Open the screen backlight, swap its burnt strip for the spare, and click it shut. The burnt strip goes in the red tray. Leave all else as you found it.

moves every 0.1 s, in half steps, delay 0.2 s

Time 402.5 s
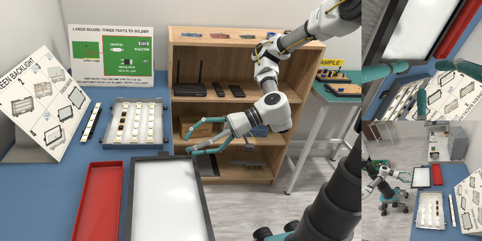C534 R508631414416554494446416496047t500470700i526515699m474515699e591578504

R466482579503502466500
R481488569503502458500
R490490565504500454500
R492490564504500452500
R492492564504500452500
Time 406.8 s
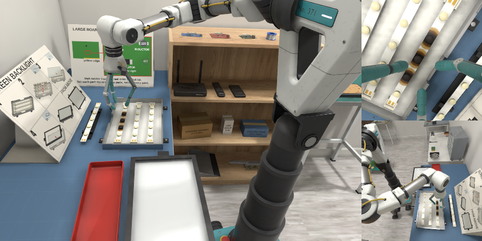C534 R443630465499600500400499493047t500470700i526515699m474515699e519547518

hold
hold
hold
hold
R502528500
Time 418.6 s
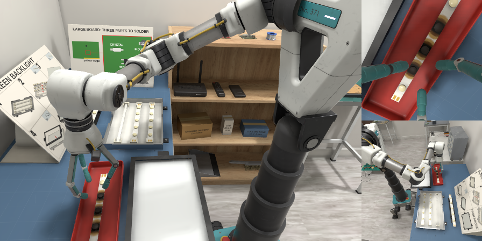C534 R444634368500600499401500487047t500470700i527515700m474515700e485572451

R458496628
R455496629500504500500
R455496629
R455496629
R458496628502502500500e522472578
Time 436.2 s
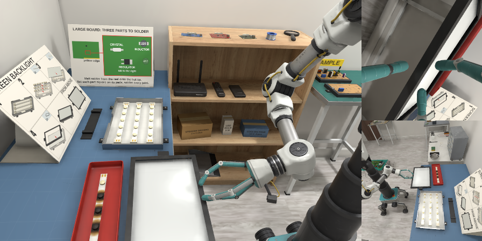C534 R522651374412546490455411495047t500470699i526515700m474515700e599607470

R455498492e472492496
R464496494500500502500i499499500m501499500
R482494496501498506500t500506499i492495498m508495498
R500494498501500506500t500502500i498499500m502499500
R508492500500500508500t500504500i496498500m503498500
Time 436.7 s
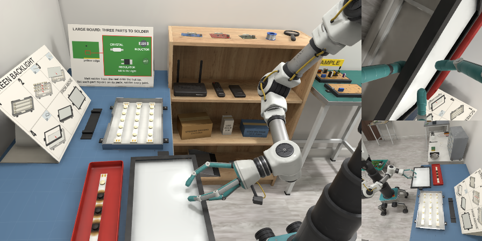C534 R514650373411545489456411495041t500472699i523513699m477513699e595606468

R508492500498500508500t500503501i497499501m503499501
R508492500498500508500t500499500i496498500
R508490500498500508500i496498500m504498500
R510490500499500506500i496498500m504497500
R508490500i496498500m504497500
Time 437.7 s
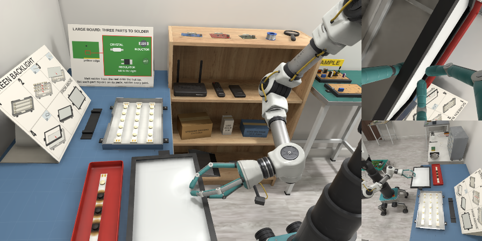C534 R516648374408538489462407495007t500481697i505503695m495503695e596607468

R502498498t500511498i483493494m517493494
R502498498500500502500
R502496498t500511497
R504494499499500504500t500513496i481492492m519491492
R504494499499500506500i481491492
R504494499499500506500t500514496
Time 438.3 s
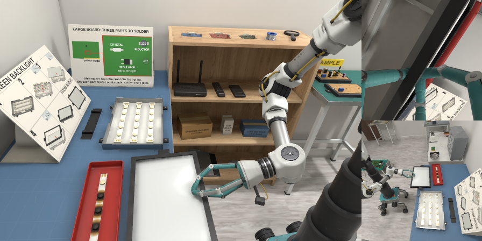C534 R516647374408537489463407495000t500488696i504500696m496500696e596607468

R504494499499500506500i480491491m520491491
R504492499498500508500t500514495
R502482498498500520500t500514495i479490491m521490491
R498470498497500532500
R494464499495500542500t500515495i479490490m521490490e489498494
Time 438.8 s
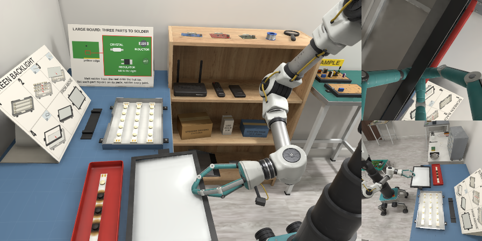C534 R516646374406532489468405496000t500489697i504500696m496500696e597607468

R490460498495500544500i478490490m522490490
R490454498496500536500
R493448496496498526500
R497436497499500516500
R498428502
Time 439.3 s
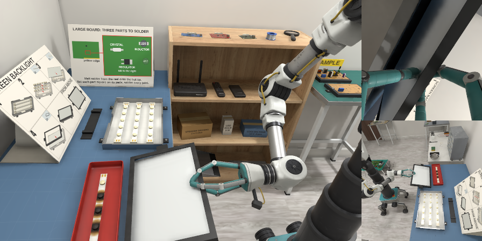C534 R514635373401504488496400499000t500490697i504500698m496500698e595607467

R492432517i478489489m522489489
R486442538
R472460570e485458568
R462478598e485444587
R454490617500502502500e489434596
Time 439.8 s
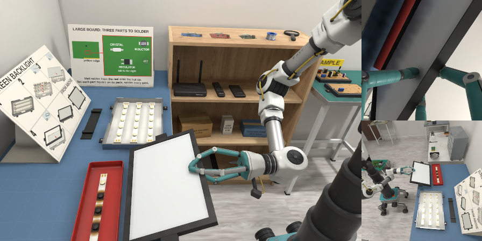C534 R512623377401501488499400500000t500490697i504500698m496500698e593603474

R452496625e496428595
R452496627499502504500e499424590
R451496629499504504500e500422584
R451496629e501422578
R451498629e503422572
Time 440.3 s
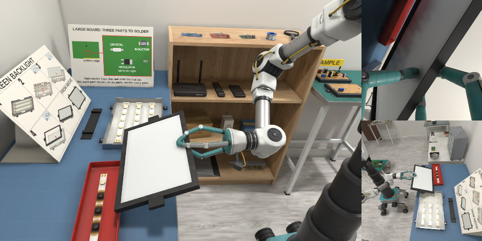C534 R502622403401500489500400500000t500490697i504500698m496500698e592588493

R451498629e504422566
R449496628502504500500
R449496628
R449496628
R451496629500502502500
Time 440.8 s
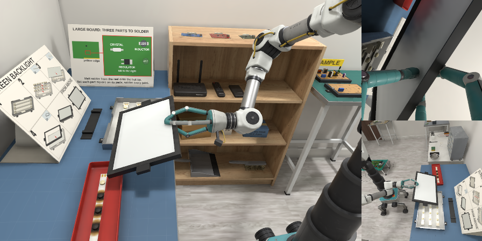C534 R491622431400500491500400500000t500490697i504500698m496500698e593571507

R451496629500502502500
R451496629
R453496621500502500500
R467494587
Re495482505
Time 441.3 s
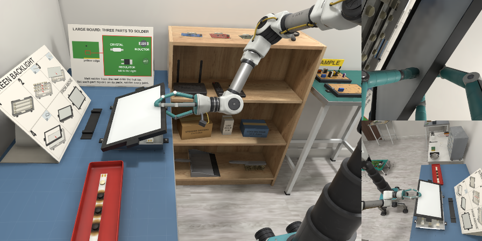C534 R480623460400500492500400500000t500490697i504500698m496500698e595559514

R498496510500502502500
hold
R502496498
hold
hold
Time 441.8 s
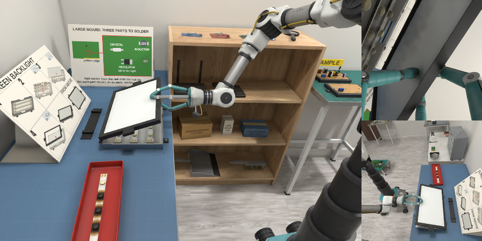C534 R476623468400500493500400500000t500490697i504500698m496500698e594557515

hold
R502506498
R500518498502498502500
R502524498
R503522497502500500500
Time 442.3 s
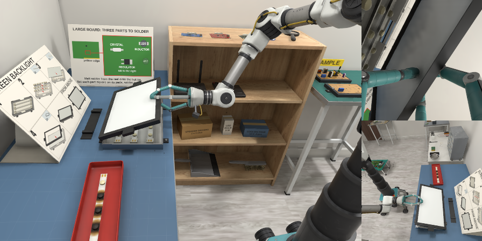C534 R476624468400500493500400500000t500490697i504500698m496500698e594558514

R504518499
R504516499500500498500
R504516499
R502516498500500498500
R504514499501500486500
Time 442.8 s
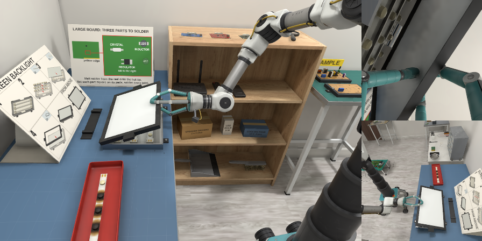C534 R476629468400501493499400499000t500490697i504500698m496500698e594561513

R506510499502502472500
R506508499502502462500
R507510497503500458500
R507514497503500458500
R509516498504500462500
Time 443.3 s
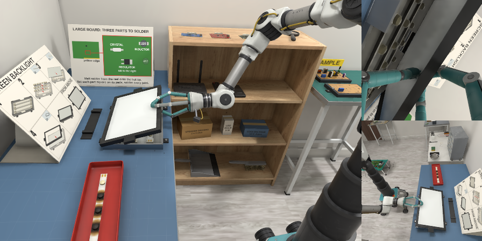C534 R477634468402518494482402499000t500490697i504500698m496500698e595555516

R511512498502500474500
R513504497501500486500
R513500499
R513498499501500496500
hold
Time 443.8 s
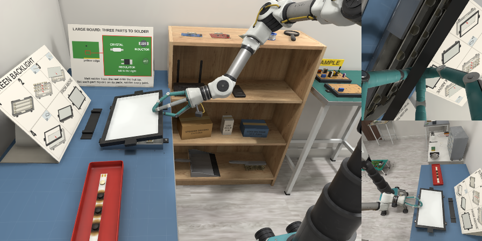C534 R479638468408538494462408497000t500489697i504500698m496500698e595550518

hold
R503500497501500496500
R498504498500500492500
R493508496500500490500
R489508495500500490500
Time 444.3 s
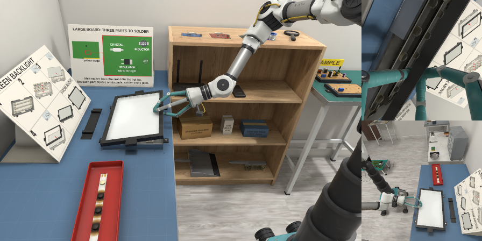C534 R479639469409540494460408497000t500489697i504500698m496500698e595550518

R491506496502500492500
R497500497501500494500
hold
hold
hold
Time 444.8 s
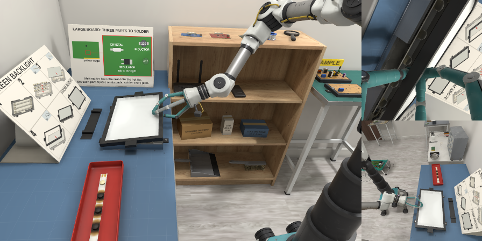C534 R478641468411546494455411497000t500488698i504500698m496500698e594550517

R498500498500500498500
R498506498501500494500
R498510498500500492500
R498510498500500492500
R498510498500500492500
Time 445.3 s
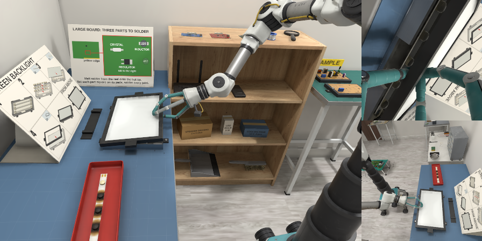C534 R478643468413548494452413496000t500487698i503500697m496500698e594550517

R498510498502500492500
R498512498502500490500
R498512498502500490500t500518493
hold
hold
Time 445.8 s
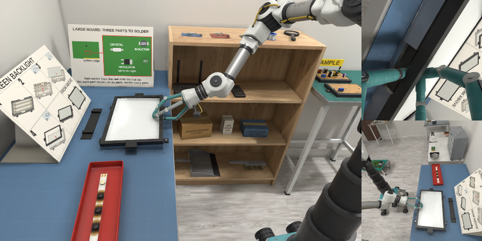C534 R478646468415553494447415496001t500486699i503500697m496500697e594551517

hold
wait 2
R498500498t500518493i479489489m521489489
R498498500t500513496i487493494m514493494
R500494500t500501500i503502500m498502500
R500492500t500495501i512508502m488508502
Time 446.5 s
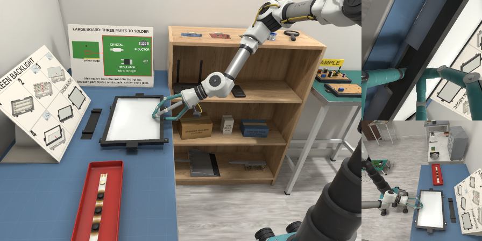C534 R478646468416553495447415496001t500486698i503501697m496501697e593551517

R508492500t500495501i512508502m488508502
R518494500t500495501
R527496500t500498500
R529496500
R529496500
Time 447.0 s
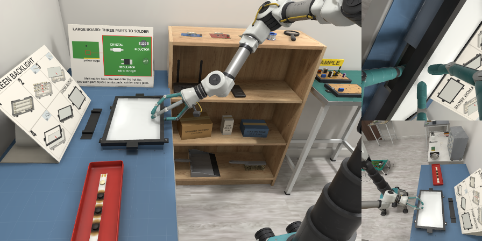C534 R480645469416554495446416496025t500480700i516509699m484509699e594549518

R527498500t500498499i503502500m497502500
R524496501
R518494500t500497500i503501500m497501500
R517492498t500496500i503502500m496502500
R519492498t500495500i503502500m496502500
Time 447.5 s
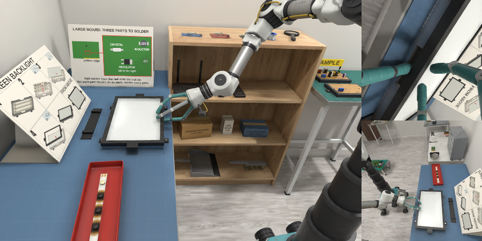C534 R485645469416554495446416496032t500477699i519511699m481511699e596547519

R529492500
R536488502500498498500t500499500
R531470499501494486500t500502500i501500500
R519450496504490472500
R504440493506486464500
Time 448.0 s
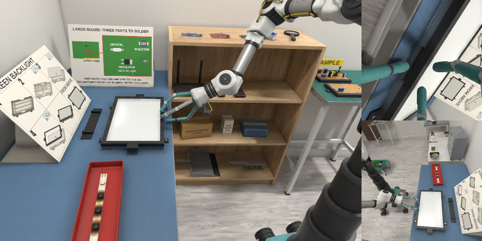C534 R491644469418557494444418495040t500472699i522513699m477513699e598542521

R494442489506484462500
R483450484506482464500
R473460482507482467500
R464468478509482467500
R458472476510480465500
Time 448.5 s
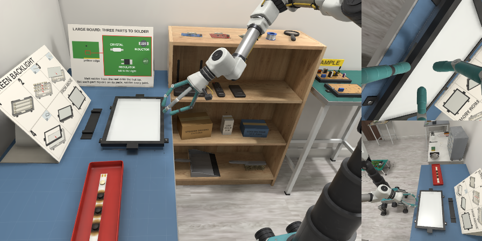C534 R490635468434574489427433486040t500474699i523513699m477513699e599532522

R455470474510478461500
R453470471511476459500
R452472469513476458500e411542450
R448476468515476458500e394542434
R441478469519478461500
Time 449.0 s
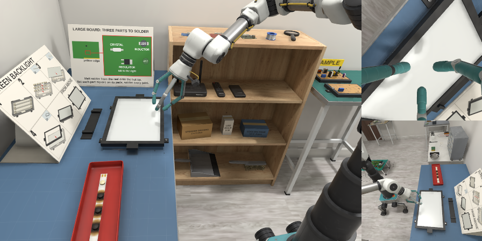C534 R480629463461591487415459468040t500474699i523513699m477513699e586540516

R439482468521478462500
R437484470520478463500
R437484472520478463500
R444486475519480467500
R465488482
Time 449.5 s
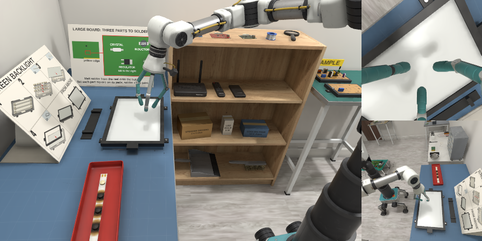C534 R469627458487599494414486451040t500474699i523513699m477513699e561547496

R486492491508494490500
hold
hold
hold
R502498498
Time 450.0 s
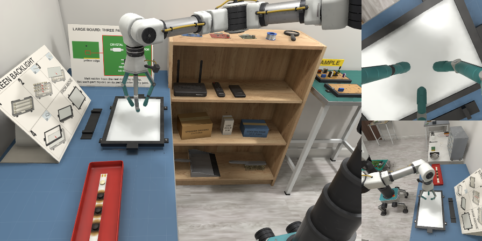C534 R464626456500600500417501444040t500474699i523513699m477513699e552547485

hold
hold
R504496499
hold
R504496499
hold
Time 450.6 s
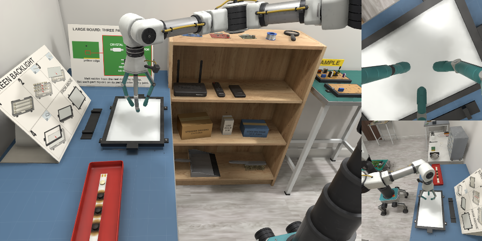C534 R464626456500600501417501444040t500474699i523513699m477513699e552547485

hold
Rt500498501i502501501m498501501
Rt500480503i517510503m483510503
Rt500446500i547527499m453527499
Rt500426491i568540488m432539488
Rt500431481i562536480m438536480
Rt500460484i537521483m463521483
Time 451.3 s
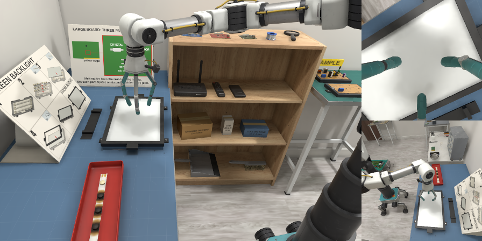C534 R464626456500600500417500444122t500430702i558533702m442533702e552547485

hold
hold
Rt500499499
R500508498
R492544498
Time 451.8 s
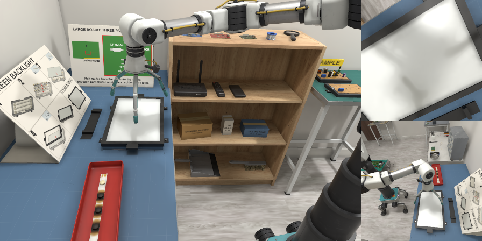C534 R464626456500600501417500444175t500376683i608562682m392562682e552547485

R484578497500500502500
R482596496
R484590497500500502500
R495570497
R498550498
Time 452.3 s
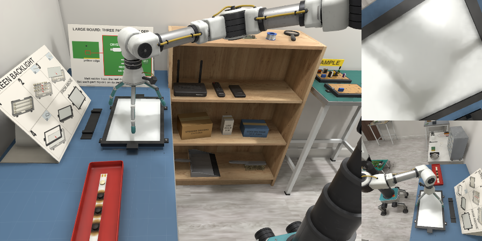C534 R461641456500600500417500444175t500376683i608562682m392562682e550553479

R502534498
R502524498e495506487
R502518498
R502520498
R504528499i499500500
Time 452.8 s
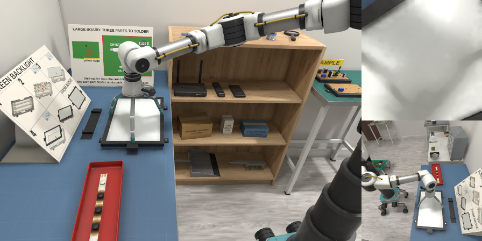C534 R460648456500600500417500444175t500375683i609562682m392562682e549556476

R504532499
Rm501501500
R504530499i498501501
hold
Rt500502501m502501501
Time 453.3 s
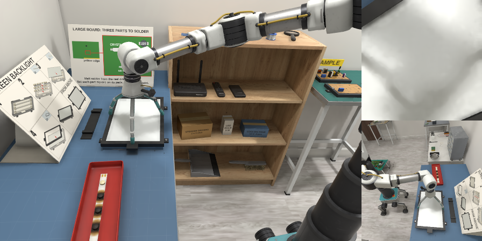C534 R460649455500600500417500444175t500374682i609562682m391562682e548556474

hold
Ri497501501
R506510499
R506480499i496501501
R510446500t500502501m503500501
R514410501
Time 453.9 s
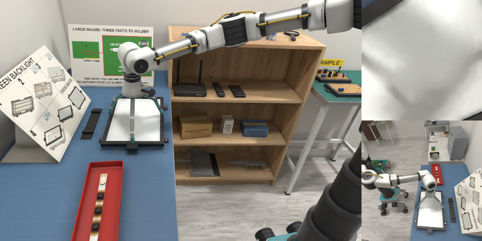C534 R460649456500600500417500444175t500375683i608563682m391563682e548556475

R522380501t500499500i502500500m500499500
R529368500i503499499m498500499
R523394499e511458535
R515438497
hold
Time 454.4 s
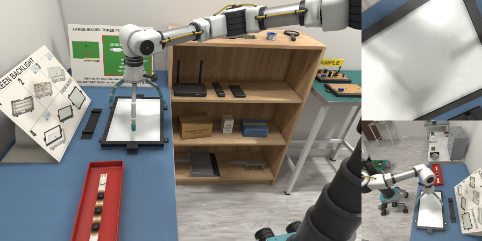C534 R464627456499600500417499444175t500375683i607562682m393562682e552548486

R505494497
hold
hold
hold
R502496498
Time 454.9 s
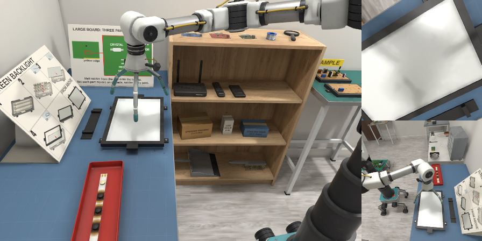C534 R464624456500600500417500444175t500375683i607562682m393562682e552546486

hold
hold
hold
hold
hold
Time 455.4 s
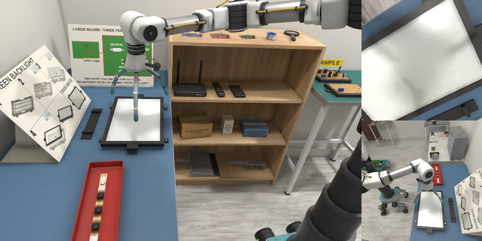C534 R464624456500600500417500444175t500375683i607562682m393562682e552546486

hold
hold
hold
hold
hold
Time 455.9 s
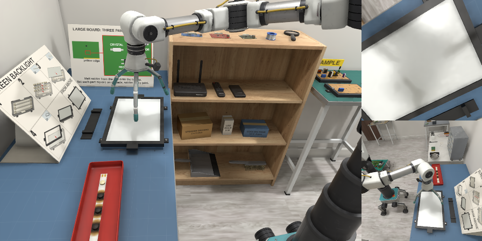C534 R464624456500600500417500444175t500375683i607562682m393562682e552546486

done
